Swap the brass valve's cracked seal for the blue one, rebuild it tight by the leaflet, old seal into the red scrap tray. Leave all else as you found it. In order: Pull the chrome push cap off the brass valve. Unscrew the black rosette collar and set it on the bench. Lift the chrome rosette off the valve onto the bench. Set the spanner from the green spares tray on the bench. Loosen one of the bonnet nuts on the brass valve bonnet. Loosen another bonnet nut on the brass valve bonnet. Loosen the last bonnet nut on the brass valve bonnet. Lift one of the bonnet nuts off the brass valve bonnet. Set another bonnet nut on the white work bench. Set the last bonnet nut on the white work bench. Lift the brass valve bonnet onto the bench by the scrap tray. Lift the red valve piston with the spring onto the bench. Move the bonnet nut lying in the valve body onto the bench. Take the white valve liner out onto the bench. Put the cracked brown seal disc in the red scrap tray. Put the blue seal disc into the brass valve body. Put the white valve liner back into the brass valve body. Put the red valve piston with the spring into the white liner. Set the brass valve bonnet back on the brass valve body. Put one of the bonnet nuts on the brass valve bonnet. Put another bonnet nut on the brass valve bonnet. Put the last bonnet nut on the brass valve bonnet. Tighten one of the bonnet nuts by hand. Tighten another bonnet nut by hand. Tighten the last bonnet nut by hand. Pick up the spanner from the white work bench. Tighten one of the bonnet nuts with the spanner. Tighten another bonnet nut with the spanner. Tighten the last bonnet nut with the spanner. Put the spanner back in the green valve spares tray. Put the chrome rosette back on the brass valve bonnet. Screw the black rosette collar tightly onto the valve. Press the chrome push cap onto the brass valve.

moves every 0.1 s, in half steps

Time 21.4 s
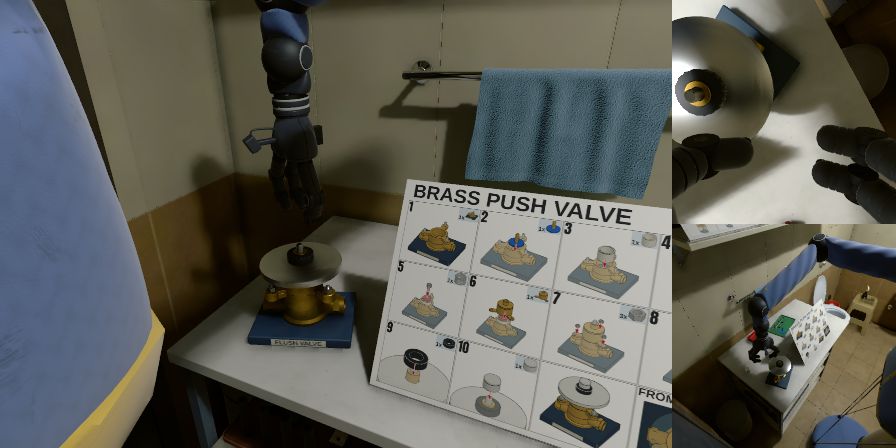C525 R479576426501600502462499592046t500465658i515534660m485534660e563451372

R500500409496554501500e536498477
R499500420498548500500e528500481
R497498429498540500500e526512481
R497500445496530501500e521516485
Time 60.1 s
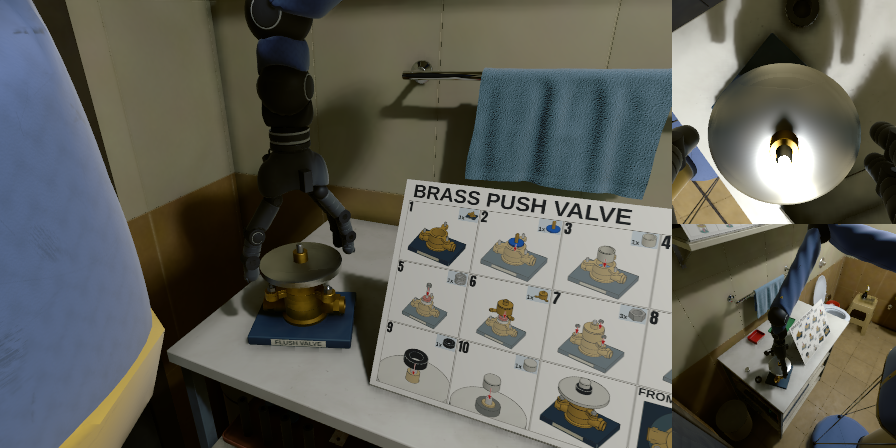C525 R480585406500600500585500553148t500414676i515584678m485585678e558430373

Re504510499
hold
Rt500504500i500496500m500496500
R498498499t500512500i500488500m500488500
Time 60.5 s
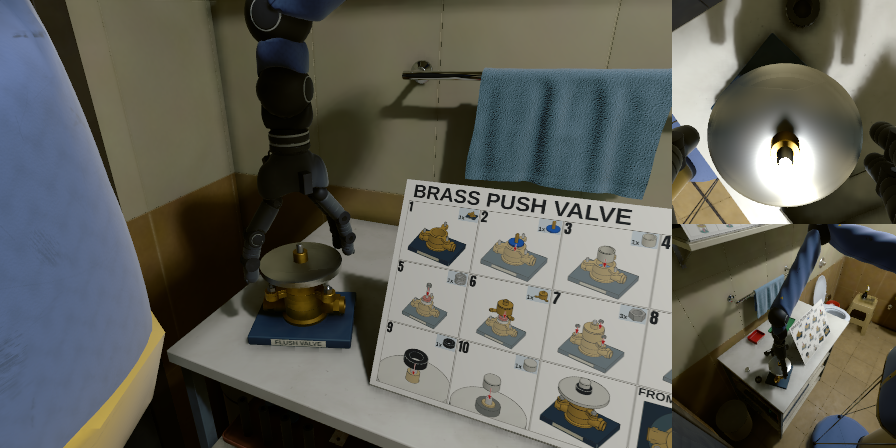C525 R479585406500600500585500553146t500415676i515583678m485584678e558431373

hold
Rt500506501i500499500m500499500
Rt500500502i500500501m500501501
Rt500506503i500495502m500495502
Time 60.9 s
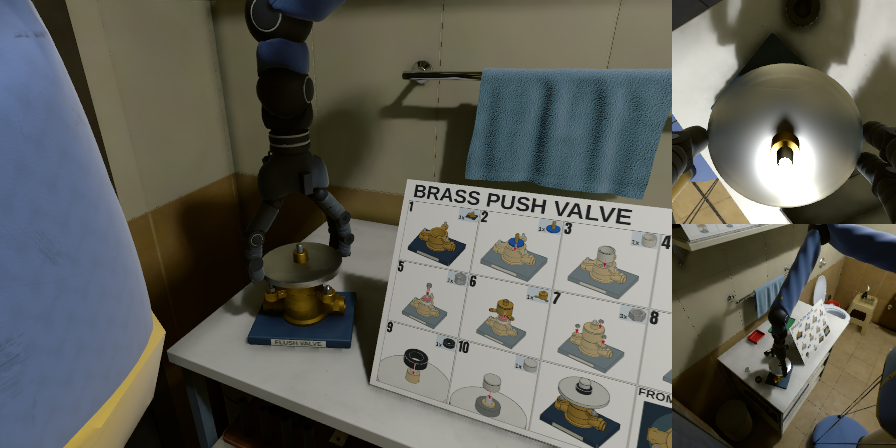C525 R480585406500600500585500553132t500423677i515577678m485578678e558431373

Rt500513502i500489502m500489502
Rt500512502
Rt500514501i500488501m500488501
Ri500488501
hold
R498490499
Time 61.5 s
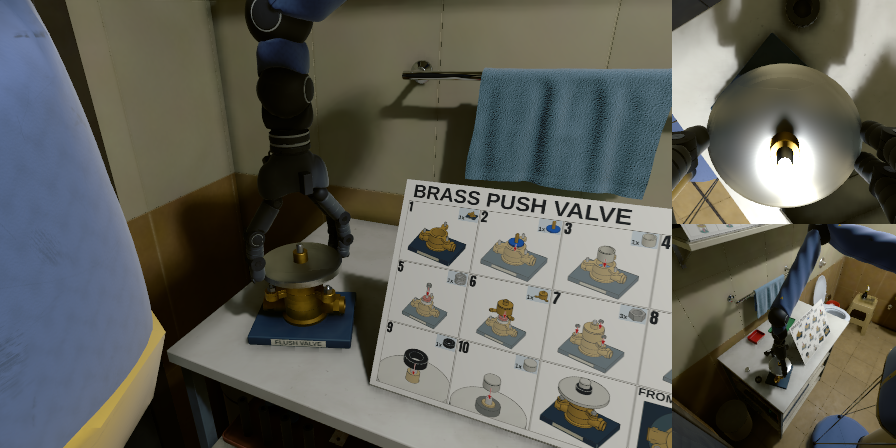C525 R480585406500600500585500553127t500424678i515574679m485574679e558431373

R498478499
R498458499
R496444499
R496450499
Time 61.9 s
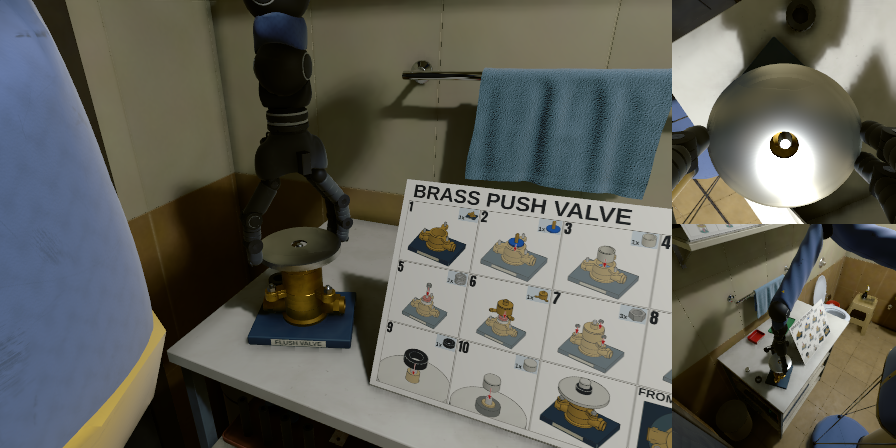C525 R479576406500600501585500553127t500424677i515574679m485574679e559426372

R498464500
R498482499
hold
hold
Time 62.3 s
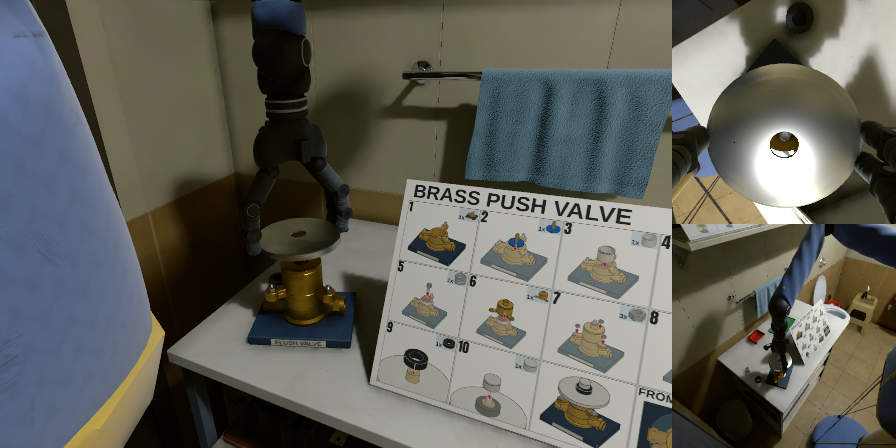C525 R480573406500600500585500553127t500424677i515574679m485574679e560423371

hold
R498496499
R499494504500502500500
R504490516500506500500
R511482534500512500500
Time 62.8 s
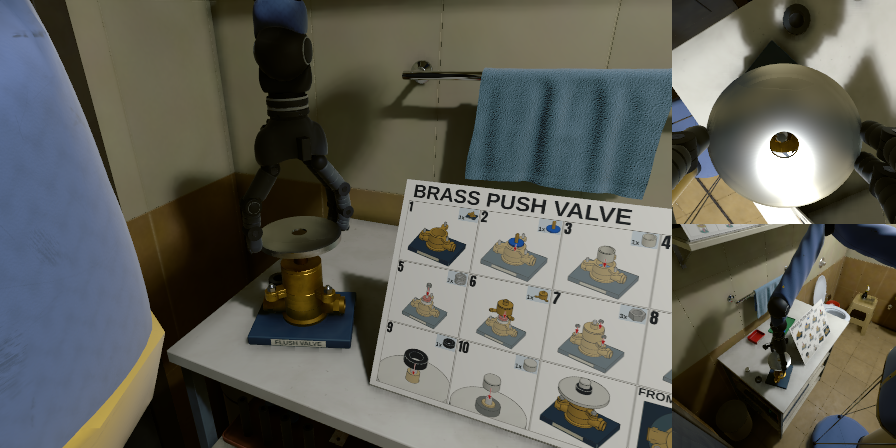C525 R480572408500600500586500551127t500424677i515574679m485574679e560422371

R520472557500518500500
R526468574500524500500e500490498
R531470585500526500500e494492501
R533478593502528500500
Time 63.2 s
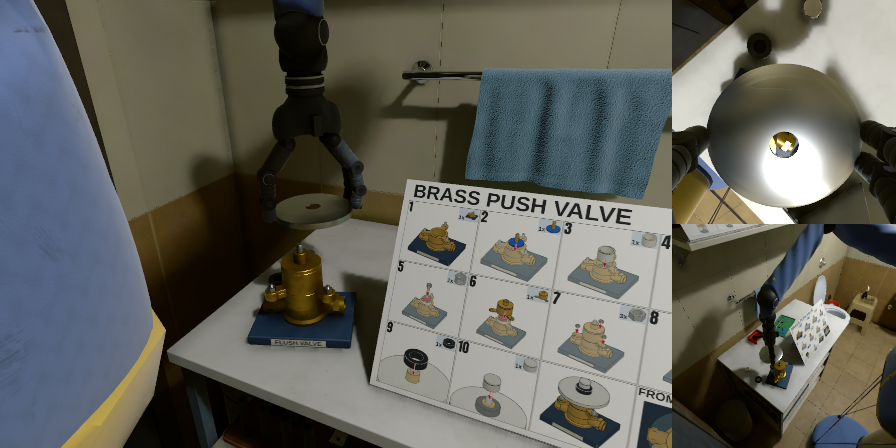C525 R486567423500600500593500536127t500424677i515574679m485574679e560420370

R534488599501532498500
R536504598501532498500
R533522593502532500500
R529546577502532500500
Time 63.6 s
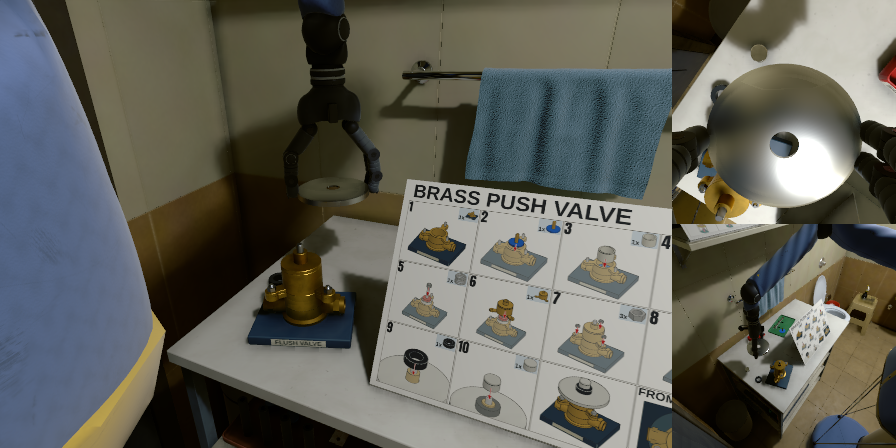C525 R494568445500600499599500513127t500424677i515574679m485574679e556426373

R524568562501532498500
R519586551501532498500
R517598545504532499500
R516600541504532499500
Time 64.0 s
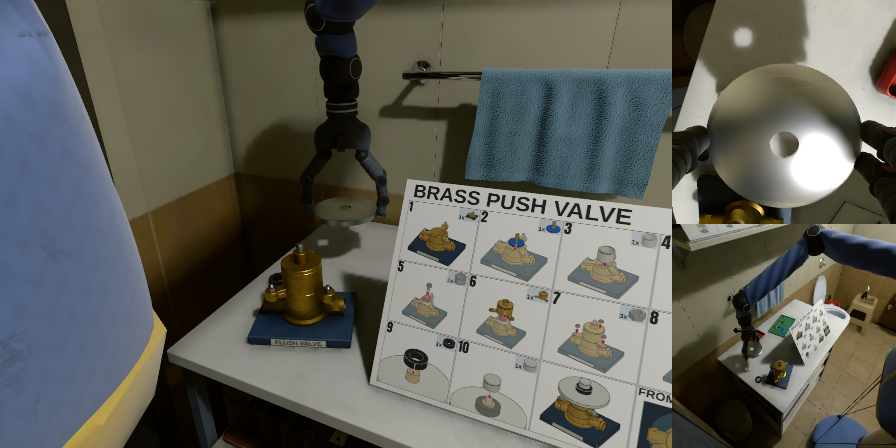C525 R499586458499600499599500488127t500424677i515574679m485574679e551443378

R516598539503530497500
R511588534503526497500
R508572525504520499500
R504554516504514499500
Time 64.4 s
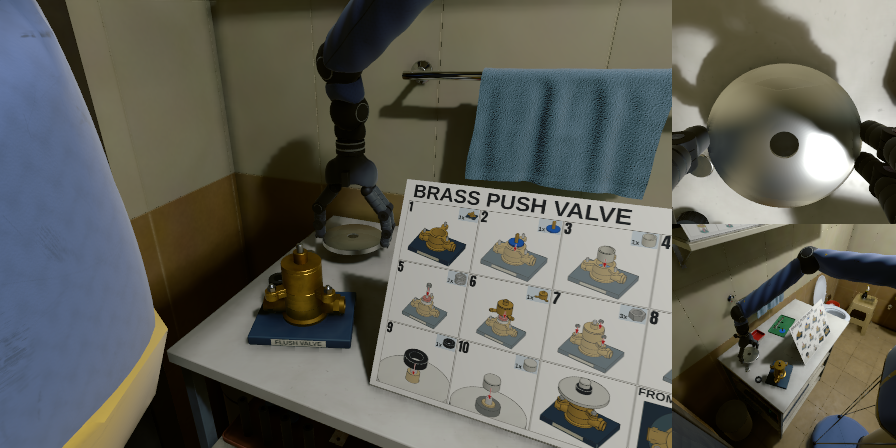C525 R503605466500600499595500469127t500424677i515574679m485574679e544461381

R501542504
R498530499
R498518499
R496510499t500507501i500495501m500495501
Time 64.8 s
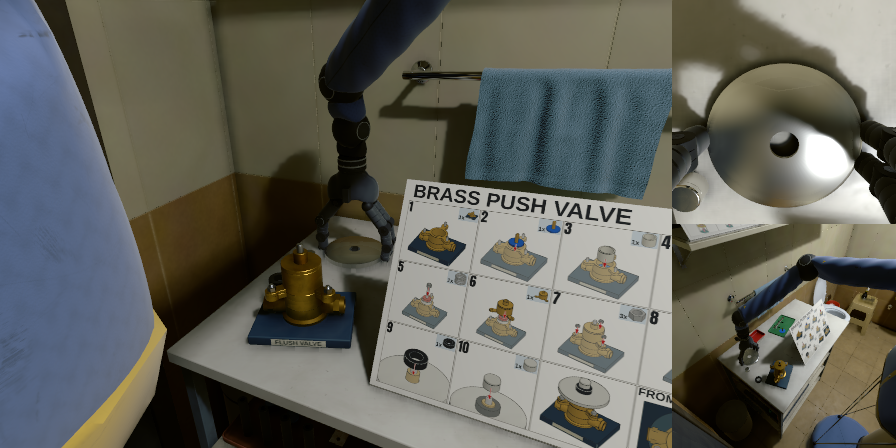C525 R503613466500600500594500466127t500424677i515574679m485574679e541467382

R496506499500500500500t500499500i500500501m500500501
Rt500498500i500501500m500501500
Rt500497500i500502500m500502500
Rt500497500i500504500m500504500
